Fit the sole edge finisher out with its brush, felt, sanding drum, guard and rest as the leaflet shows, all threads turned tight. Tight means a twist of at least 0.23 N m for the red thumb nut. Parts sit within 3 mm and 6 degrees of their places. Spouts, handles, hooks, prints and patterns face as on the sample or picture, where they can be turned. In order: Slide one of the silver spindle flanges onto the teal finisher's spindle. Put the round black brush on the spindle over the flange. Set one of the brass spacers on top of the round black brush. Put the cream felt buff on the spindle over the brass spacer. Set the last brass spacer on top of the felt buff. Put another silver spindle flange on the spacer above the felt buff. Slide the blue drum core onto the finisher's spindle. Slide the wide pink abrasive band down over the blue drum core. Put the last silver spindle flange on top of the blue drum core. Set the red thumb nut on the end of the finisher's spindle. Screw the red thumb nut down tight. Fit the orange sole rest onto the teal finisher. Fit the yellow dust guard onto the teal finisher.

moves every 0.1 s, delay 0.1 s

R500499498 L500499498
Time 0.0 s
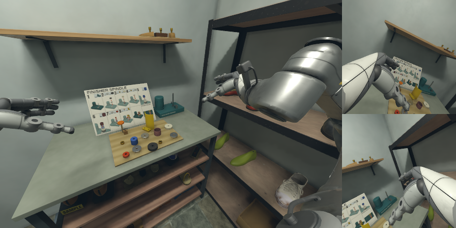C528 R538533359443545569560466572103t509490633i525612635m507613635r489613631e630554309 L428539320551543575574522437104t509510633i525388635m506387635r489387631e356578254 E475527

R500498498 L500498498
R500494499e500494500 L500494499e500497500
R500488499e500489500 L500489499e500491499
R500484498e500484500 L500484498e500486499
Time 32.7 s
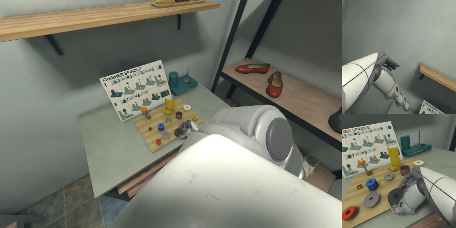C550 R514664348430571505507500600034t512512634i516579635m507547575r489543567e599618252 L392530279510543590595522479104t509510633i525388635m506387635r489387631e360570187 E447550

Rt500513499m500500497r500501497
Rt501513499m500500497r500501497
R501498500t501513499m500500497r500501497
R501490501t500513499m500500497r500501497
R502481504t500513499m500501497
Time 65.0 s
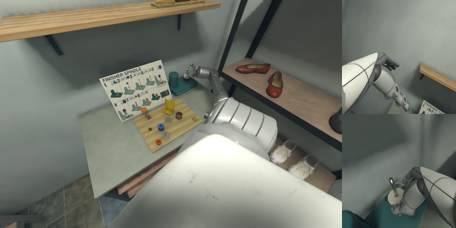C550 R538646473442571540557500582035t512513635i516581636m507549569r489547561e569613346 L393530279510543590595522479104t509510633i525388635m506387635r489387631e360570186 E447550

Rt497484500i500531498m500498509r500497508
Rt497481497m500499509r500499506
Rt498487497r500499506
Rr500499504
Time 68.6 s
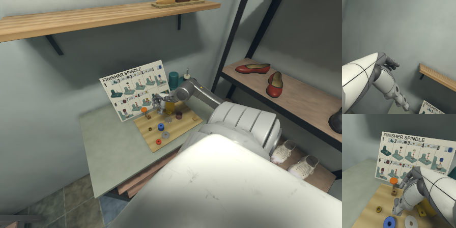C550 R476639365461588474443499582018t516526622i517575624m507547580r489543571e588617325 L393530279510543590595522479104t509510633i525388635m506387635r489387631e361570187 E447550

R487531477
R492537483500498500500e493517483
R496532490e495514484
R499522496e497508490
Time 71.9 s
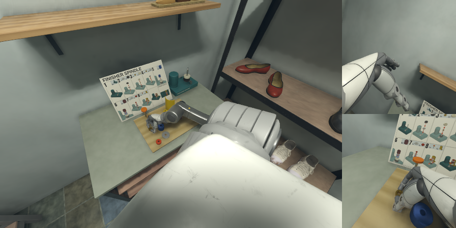C550 R466667354463588471438500579007t517533622i518567624m507547574r489544566e582627317 L393530279510543590595522479104t509510633i525388635m506387635r489387631e361570187 E447550

R501497499
R501489499t500506499m500500497r500501497
R500478499
R500464499t500506498m500500497r500501497
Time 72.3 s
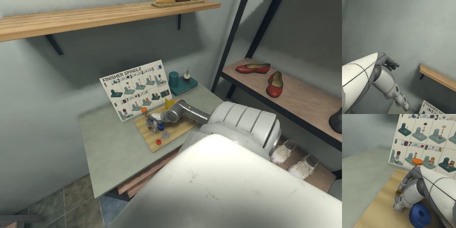C550 R466662354463588471438500579007t517534622i518566624m507547571r489544563e582626318 L393530279510543590595522479104t509510633i525388635m506387635r489387631e361570187 E447550

R501454500e499490516
R504450506t500505498m500501498r500501498e500487520
R508453513499501500500e502483524
R513463521499505500500e504485518
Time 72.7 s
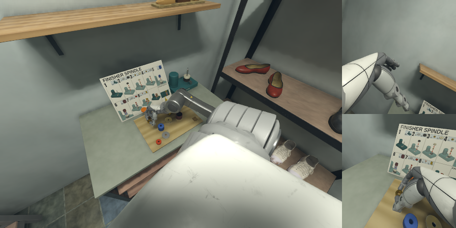C550 R468642357463588471439500579007t517533622i518566624m507548568r489545560e583620327 L393530279510543590595522479104t509510633i525388635m506387635r489387631e361570187 E447550

R517476528500509500500e506489509
R522486535500511500500e508491503
R525491541500512500500e509491502
R526493544500513500500e508492502
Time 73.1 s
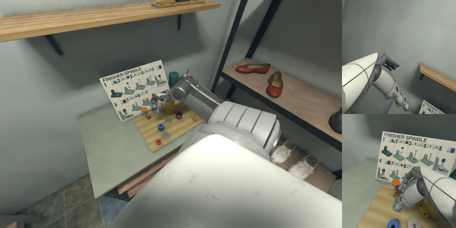C550 R477635372459588477452500588007t517533622i518566624m507548568r489546560e587616329 L393530279510543590595522479104t509510633i525388635m506387635r489387631e361570187 E447550

R527494545501513500500e506493502
R527495544501512500500e504493503
R526495544501512499500e502493506
R526494544501513499500e500494507
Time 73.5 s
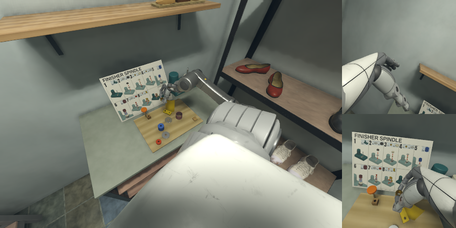C550 R489633392455588485469501595007t517533622i518566624m507548568r489546560e590612330 L393530279510543590595522479104t509510633i525388635m506387635r489387631e360570187 E447550

R526494545501513500500e499494508
R526494545501513500500e498494509
R526494544501512500500e496494511
R526494544501512499500e495493512
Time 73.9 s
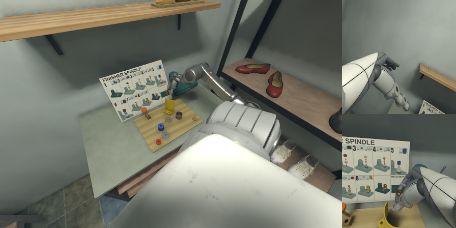C550 R500630413453588493487501599007t517533622i518566624m507548568r489546560e589609333 L393530279510543590595522479104t509510633i525388635m506387635r489387631e360570187 E447550

R526494544501513499500e493492514
R526493544501513500500e492492514
R526493544501513500500e491492515
R526493544501513499500e490491517
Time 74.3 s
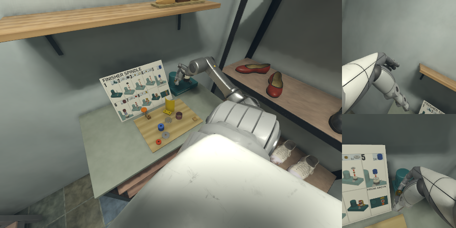C550 R512628433452588502506501600007t517533622i518566624m507548568r489546560e587606339 L393531279510543590595522479104t509510633i525388635m506387635r489387631e361570186 E447550

R526494544501513499500e489490518
R525494544501512499500e486490519
R525494544501512499500e484489520
R525494544501513499500e483487521
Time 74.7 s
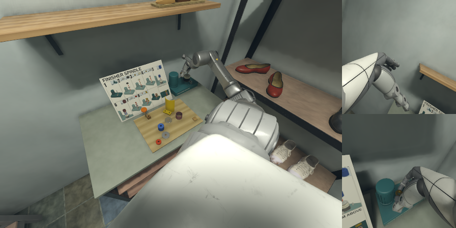C550 R523626453454588510523501597007t517533622i518566624m507548568r489546560e581601347 L393530279510543590595522479104t509510633i525388635m506387635r489387631e360570186 E447550

R525494543501513499500e482485522
R523494539501512499500e481485521
R519496532501511499500e482487518
R513502521501507499500e485492512
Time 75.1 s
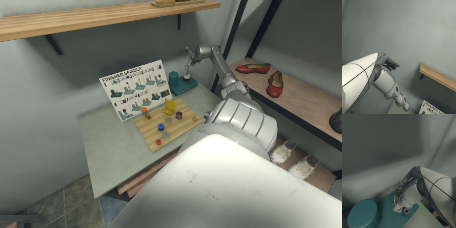C551 R534624470456588518540501592007t517533622i518566624m507548568r489546560e574594356 L393530279510543590595522479104t509510633i525388635m506387635r489387631e360570186 E447550

R507507511
R503505504501501499500
hold
R500499498
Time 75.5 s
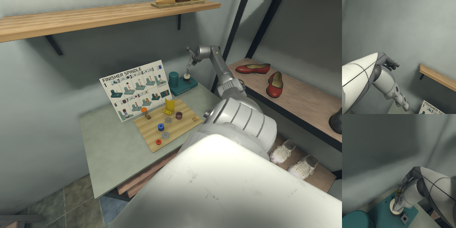C551 R536626474457588519542501591007t517533622i518566624m507548568r489546560e572594357 L393531279510543590595522479104t509510633i525388635m506387635r489387631e361570186 E447550

hold
hold
hold
R500502498
R500505498
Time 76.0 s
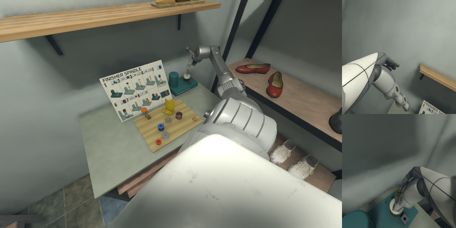C551 R536627474458588519542500591007t517533622i518566624m507548568r489546560e572594357 L393531279510543590595522479104t509510633i525388635m506387635r489387631e361570186 E447550

R500507499
R500510499
R500517498
R500524498
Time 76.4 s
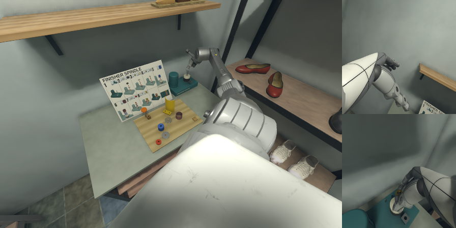C551 R536631474458589519542500591007t517533622i518566624m507548568r489546560e571596357 L393531279510543590595522479104t509510633i525388635m506387635r489387631e361570186 E447550

R500526499e490513497
R500525498
R500518498
R500510498
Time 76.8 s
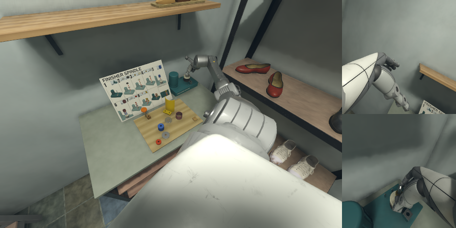C551 R536643473458589519542500591007t517533622i518566624m507548568r489546560e568600355 L393530279510543590595522479104t509510633i525388635m506387635r489387631e361570186 E447550

R500504498
hold
hold
hold
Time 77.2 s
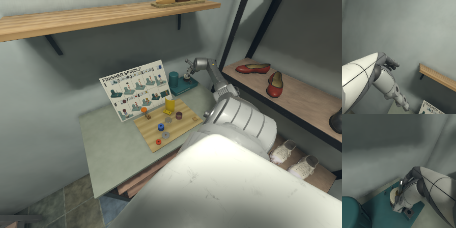C550 R536645474458589519542500591007t517533622i518566624m507548568r489546560e568601355 L393530279510543590595522479104t509510633i525388635m506387635r489387631e360570186 E447550

Rt500505500i501496500m500501500r500501500
Rt498497506i499507507m500500501
Rt495480513i497526513m500499505r500499503
Rt493464512i497537511m500500507r500499506
Rt493463506i498538505m500501508r500496508
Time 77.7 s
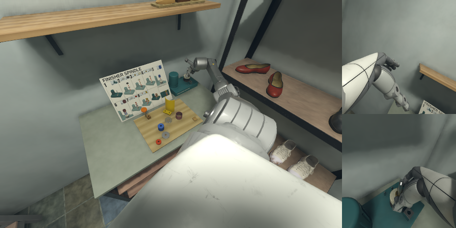C550 R536643474458588520542499591018t515528631i517577634m507547571r489545562e568600356 L393530279510543590595522479104t509510633i525388635m506387635r489387631e361570187 E447550

Rt495470500i501520498m500500507r500498507
Rt498487497i501511497m500499505r500499506
Rt499493498
hold
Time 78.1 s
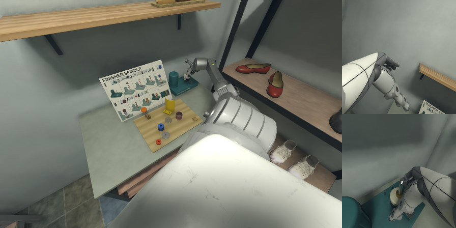C551 R536646473458589519542500591069t509493634i516610635m507547579r489543571e568601355 L393530279510543590595522479104t509510633i525388635m506387635r489387631e361570186 E447550

Rt500499500i500499501
R500492499t501506501i500491502
R500482500t502510501i500487501
R500468499t502512500i500487500
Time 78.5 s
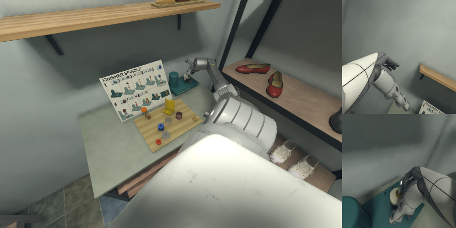C550 R536643474458589520542500591066t509494634i516607636m507547580r489543572e569599356 L393530279510543590595522479104t509510633i525388635m506387635r489387631e361570186 E447550

R500455497t502510500i500490500e507486504
R500450490t502510500e511487502
R497452480t501506500i500494500e517489497
R494467468500498502500t501505500
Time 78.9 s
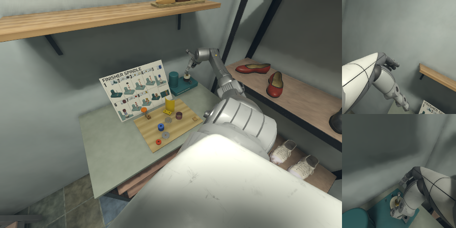C551 R535625471458589520543500591047t511507634i516594636m507547580r489543572e575594355 L393530279510543590595522479104t509510633i525388635m506387635r489387631e361570186 E447550

R492488455501496504500t501504500i500496500
R491504448501495504500t500505500i500496500r500500499e526521468
R490512447500494504500t500501500i500499500e521524467
R489514447500495504500i500498500e519523466
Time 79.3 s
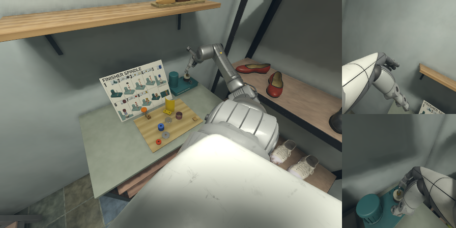C550 R531621452453586520538500593039t512512634i516589635m507547580r489543571e587601342 L393530279510543590595522479104t509510633i525388635m506387635r489387631e360570186 E447550

R489515447500495504500t500499500i500501500e518522465
R489515446500495504500r500500501e516521464
R490515446500495504500e514520463
R490514447500495504500e512518462
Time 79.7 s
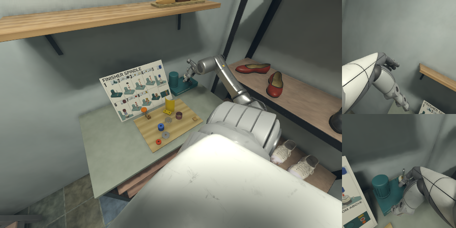C550 R526627430448584517532500595040t512512634i516589635m507547580r489543571e594610326 L393530279510543590595522479104t509510633i525388635m506387635r489387631e360570187 E447550

R490514447500495504500e510516462
R489515447500495504500e509515461
R489515447500495504500e508515460
R490515447500495504500e507513458
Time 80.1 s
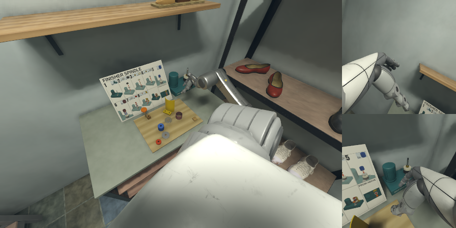C550 R520633408443581515526501597040t512512634i516589635m507547580r489543572e598617309 L393530279510543590595522479104t509510633i525388635m506387635r489387631e360570187 E447550

R490515447500496504500e506511456
R489514447501496504500e504509455
R489514447501495503500e503507454
R490514447500495503500e503505454
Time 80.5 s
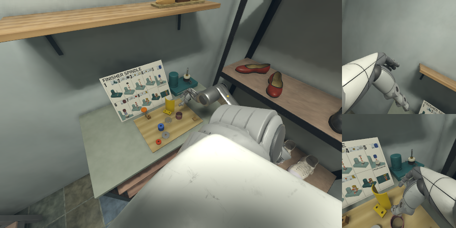C550 R515639385438577513520500598040t512512634i516589635m507547580r489543572e600622289 L393530279510543590595522479104t509510633i525388635m506387635r489387631e360570187 E447550

R490514447500495504500e502502453
R490514448500495504500
R490514449500495504500
R490514450500496504500
